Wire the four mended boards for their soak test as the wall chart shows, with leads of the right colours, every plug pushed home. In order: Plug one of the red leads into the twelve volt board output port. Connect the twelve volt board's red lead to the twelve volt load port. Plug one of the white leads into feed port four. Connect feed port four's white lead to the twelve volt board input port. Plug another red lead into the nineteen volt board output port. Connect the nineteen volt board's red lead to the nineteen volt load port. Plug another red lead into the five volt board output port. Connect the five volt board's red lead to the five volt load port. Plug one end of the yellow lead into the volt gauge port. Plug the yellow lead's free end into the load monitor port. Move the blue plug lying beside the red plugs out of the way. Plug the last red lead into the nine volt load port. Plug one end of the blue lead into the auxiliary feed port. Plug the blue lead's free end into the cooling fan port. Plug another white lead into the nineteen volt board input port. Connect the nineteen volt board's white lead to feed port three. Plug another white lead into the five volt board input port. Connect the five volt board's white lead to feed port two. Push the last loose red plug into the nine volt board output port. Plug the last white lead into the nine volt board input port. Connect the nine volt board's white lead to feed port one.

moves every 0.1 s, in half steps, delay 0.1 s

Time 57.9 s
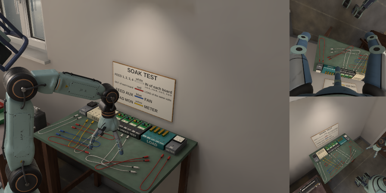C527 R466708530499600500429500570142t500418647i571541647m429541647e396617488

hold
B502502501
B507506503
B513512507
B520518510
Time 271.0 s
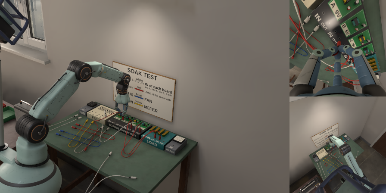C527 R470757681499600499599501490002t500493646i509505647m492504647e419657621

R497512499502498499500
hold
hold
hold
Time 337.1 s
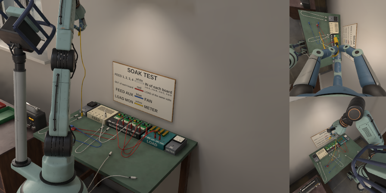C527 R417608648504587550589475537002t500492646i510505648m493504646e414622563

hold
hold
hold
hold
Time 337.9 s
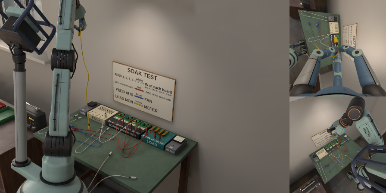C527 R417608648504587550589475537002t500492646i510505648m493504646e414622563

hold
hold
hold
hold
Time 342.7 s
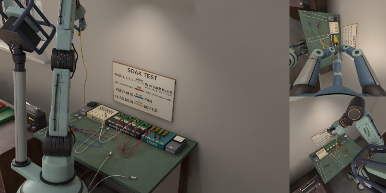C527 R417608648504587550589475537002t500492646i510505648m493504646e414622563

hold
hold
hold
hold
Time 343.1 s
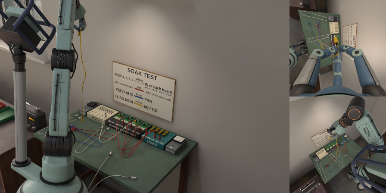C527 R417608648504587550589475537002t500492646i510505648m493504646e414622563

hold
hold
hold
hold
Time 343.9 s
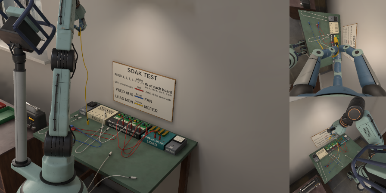C527 R417608648504587550589475537002t500492646i510505648m493504646e414622563

hold
hold
hold
hold
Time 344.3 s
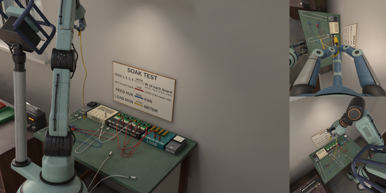C527 R417608648504587550589475537002t500492646i510505648m493504646e414622563

hold
hold
hold
hold
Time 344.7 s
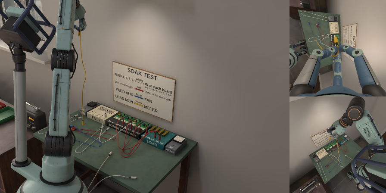C527 R417608648504587550589475537002t500492646i510505648m493504646e414622563

hold
hold
hold
hold
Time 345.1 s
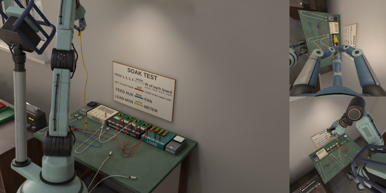C527 R417608648504587550589475537002t500492646i510505648m493504646e414622563

hold
hold
hold
hold
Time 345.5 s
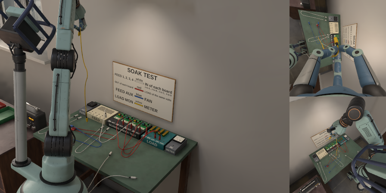C527 R417608648504587550589475537002t500492646i510505648m493504646e414622563

hold
hold
hold
hold
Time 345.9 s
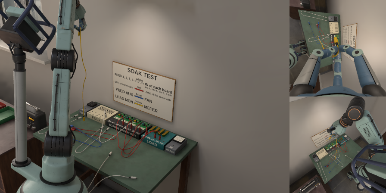C527 R417608648504587550589475537002t500492646i510505648m493504646e414622563

hold
hold
hold
hold
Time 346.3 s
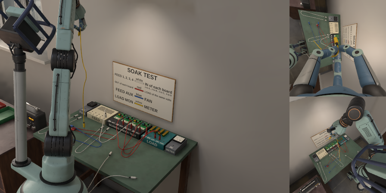C527 R417608648504587550589475537002t500492646i510505648m493504646e414622563

hold
R535506474499512503500
R569512448497522503500
R583512434494526502500
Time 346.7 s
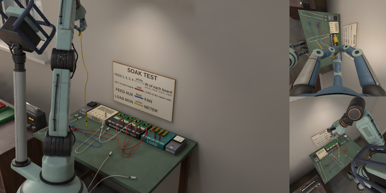C527 R420609646505587549591475534002t500492646i510505648m493504646e415621559

R581514439494528502500
R578516445494528502500
R581514441494528502500
R582514438496528502500
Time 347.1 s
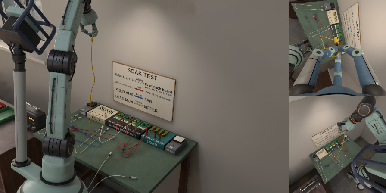C527 R438612633512589544597479515002t500492646i510505648m493504646e417618545

R581514439496526500500
R581514439494528501500
R580514442494528501500
R582514443494528501500
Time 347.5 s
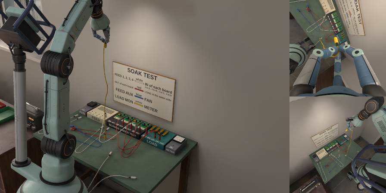C527 R456615619519590539598481496002t500492646i510505648m493504646e414617538

R583514440494528502500
R583516440493528503500
R585516440492528501500
R582514443494528501500
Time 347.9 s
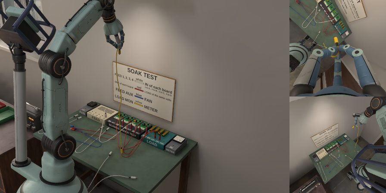C527 R474618605524592531596483476002t500492646i510505648m493504646e412617539

R584514442494528501500
R582516443494528501500
R578516445494526501500
R547508467496516500500
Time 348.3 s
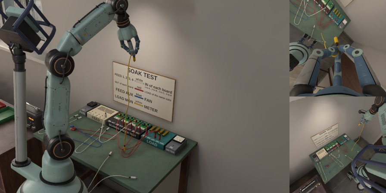C527 R492622592527594522589484458002t500492646i510505648m493504646e417617543

R516502491
hold
hold
R500500500
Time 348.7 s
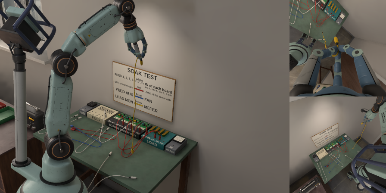C527 R498623588529594518586483452002t500492646i510505648m493504646e420618544

hold
hold
R501530502498498505500
R504564500493498509500
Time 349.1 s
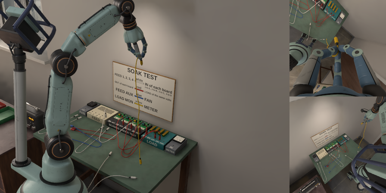C527 R498623588529594518586483452002t500492646i510505648m493504646e419618544

R519584498491498515500
R533592495490500517500
R551592491491502515500
R564582488491504510500
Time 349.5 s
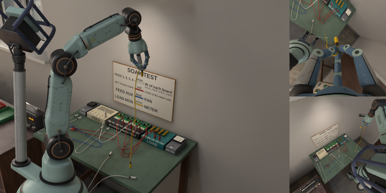C527 R501640587519597513588489454002t500492646i510505648m493504646e420618545

R574574484492506508500
R578570484493506505500
R575574487493504505500
R569580492494502507500
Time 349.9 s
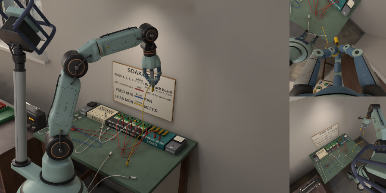C527 R516657584512599507587493451002t500492646i510505648m493504646e432621548

R559584494495500509500
R551590498495498509500
R541596504495496509500
R533600510494494511500
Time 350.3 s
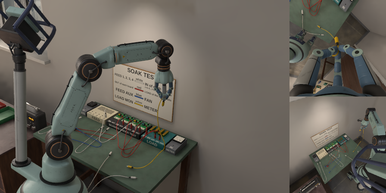C527 R530676582505600503587497451002t500492646i510505648m493504646e445626552

R522602515494492511500
R512604519495490513500
R502600525495488513500
R495600528497488512500
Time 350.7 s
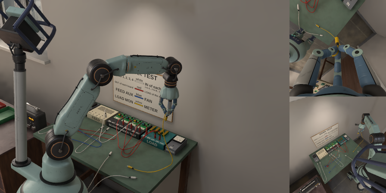C527 R534699585496600498590503456002t500492646i510505648m493504646e456633556

R489600535496486511500
R490596542496484511500
R499590553499482507500
R513580560503484501500
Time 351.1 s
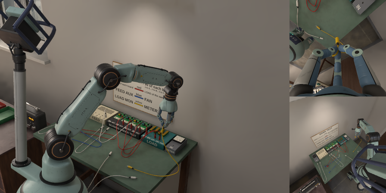C527 R532721593487599494593510466002t500492646i510505648m493504646e463640563

R526568570504484494500
R538554577507482491500
R546546582510482487500
R551544578511484484500
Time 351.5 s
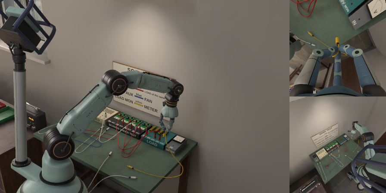C527 R538736608490599494597509479002t500492646i510505648m493504646e471651571

R547554569509486485500
R537566556506490489500
R523570534504492494500
R511560510
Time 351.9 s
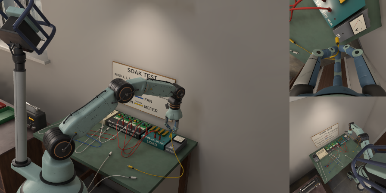C527 R548749623499600499599501490002t500492646i510505648m493504646e477666579

R503536501
hold
hold
hold
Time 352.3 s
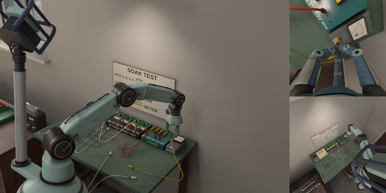C527 R549757624500600500600500492002t500492646i510505648m493504646e479670580

hold
hold
R518506497
R532512493
R524512494
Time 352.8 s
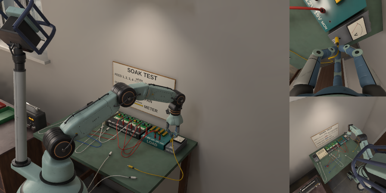C527 R551757624500600500600500492002t500492646i510505648m493504646e480671580

R509508496
hold
hold
hold
